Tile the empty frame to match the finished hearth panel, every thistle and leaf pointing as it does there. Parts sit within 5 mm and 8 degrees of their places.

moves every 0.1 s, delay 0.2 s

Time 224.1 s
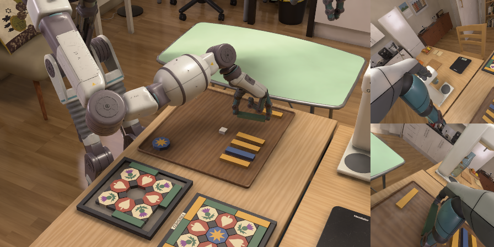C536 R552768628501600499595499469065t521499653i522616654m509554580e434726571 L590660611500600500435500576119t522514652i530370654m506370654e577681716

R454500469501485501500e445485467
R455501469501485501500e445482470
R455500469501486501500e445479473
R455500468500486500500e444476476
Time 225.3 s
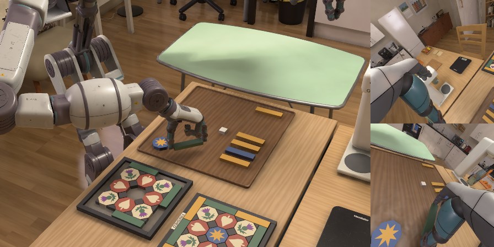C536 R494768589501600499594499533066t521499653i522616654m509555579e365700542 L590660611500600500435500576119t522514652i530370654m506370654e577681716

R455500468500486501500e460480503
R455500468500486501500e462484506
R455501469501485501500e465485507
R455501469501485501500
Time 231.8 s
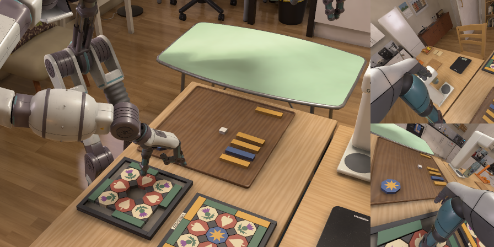C536 R480769561500600500595500531077t522492653i521624654m509554593e344687542 L590660611500600500435499576119t522514652i530370654m506370654e577681716

R546501516499519499500
R546500515499519499500
R547500515499520499500e545524504
R547501514499520499500e548523506
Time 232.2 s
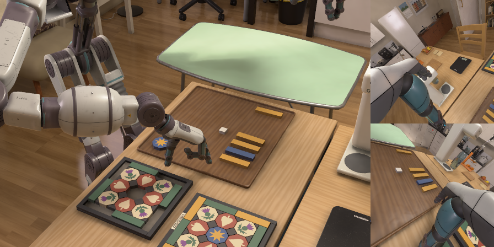C536 R497769567500600501600500507077t522492653i521624654m509554593e360695541 L590660611500600500435499576119t522514652i530370654m506370654e577681716

R546501514499519500500
R546502515499519500500
R545501515499519500500
R539502513499517499500e547518515
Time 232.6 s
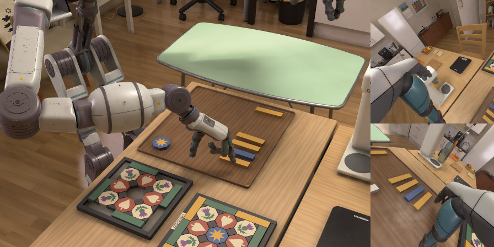C536 R519769573500600501597500475077t522492653i521624654m509554593e380705543 L590660611500600500435499576119t522514652i530370654m506370654e577681716

R532504510498514499500
R519505506498508500500
R507506503499503500500
R501504500
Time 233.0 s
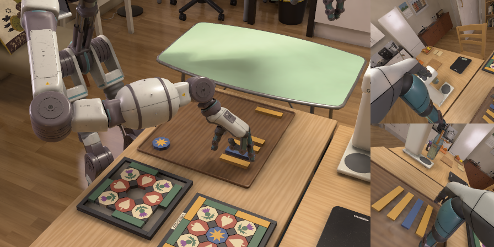C536 R534770579501600501589500454077t522492653i521624654m509554593e400713548 L591660611500600500435499576119t522514652i530370654m506370654e577681716

hold
hold
hold
R500506501
R500512501
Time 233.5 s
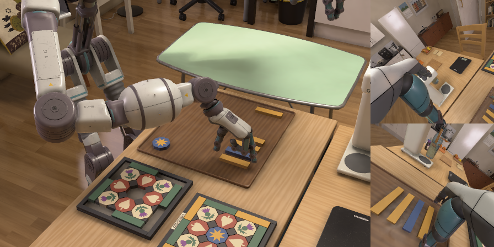C536 R535772579501600500588499452077t522492653i521624654m509554593e402714550 L590660611500600500435500576119t522514652i530370654m506370654e577681716

R499515501
R500513500
R500508500
R500503500
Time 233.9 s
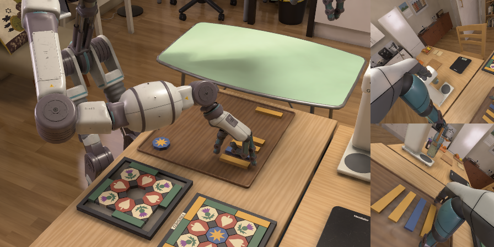C536 R535776579501600500588500453077t522492653i521624654m509554593e402716551 L590660611500600500435499576119t522514652i530370654m506370654e577681716

hold
hold
Rt500505500i500496500
Rt500506500i500495500
Rt500506500i500496500
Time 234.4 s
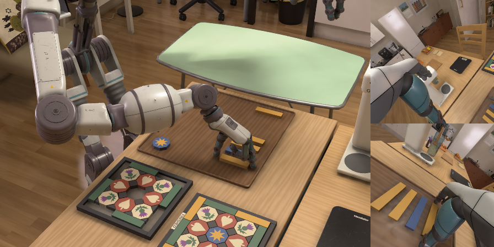C536 R535778579501600500588499453076t522492653i521624655m509554593e402718552 L590660611500600500435500576119t522514652i530370654m506370654e577681716

Rt500506500i500496500
Rt500506500i500495500
Rt500503500i500499500
Rt499506501i500496501m500500498
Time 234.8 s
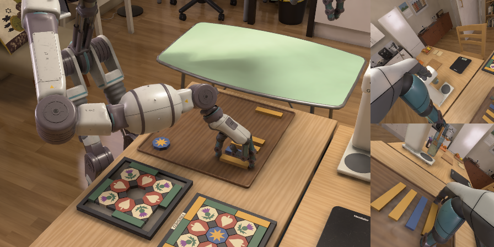C536 R535778579501600500588499453066t522499653i521618655m509554593e402718552 L590660611500600500435499576119t522514652i530370654m506370654e577681716

Rt499509502i500492502m500499496
R500499500t500510501i501489502
R500497500m500500496
R499492499m500500496e501494497
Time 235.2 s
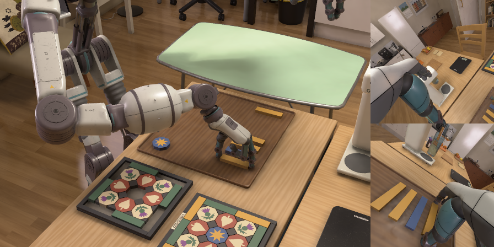C536 R535778579501600500588499453065t521501653i521618655m509554591e402718552 L590660611500600500435499576119t522514652i530370654m506370654e577681716

R497486498i500490501m500500496e499491495
R490483495m500500496e491490493
R478483490500501501500e479489490
R467486485t501510501m500500496e468488488
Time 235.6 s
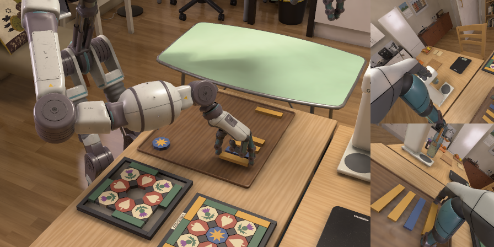C536 R534774578501600500588499453064t521501653i522617655m509554585e402715550 L591660611500600500435499576119t522514652i530370654m506370654e577681716

R459491481501500501500e458489489
R456495480m500501497e454489490
R455497480e453488492
R455500480501500501500e452488494
